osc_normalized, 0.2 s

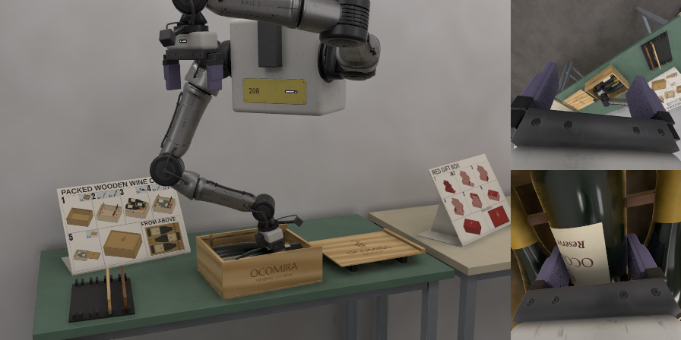R -17 -65 58, -18 13 -97, 59 80 0, 74. L 607 111 662, 0 0 -100, 0 -100 0, 94. Base. Camera 1602 873 748, -83 -52 -21, -52 85 -2

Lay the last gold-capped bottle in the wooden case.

[-0.001, 0.000, -0.023, 0.005, 0.008, -0.001, -0.91, 0.000, 0.000, 0.000, 0.000, 0.000, 0.000, -1.00, 0.000, 0.000, 0.000]
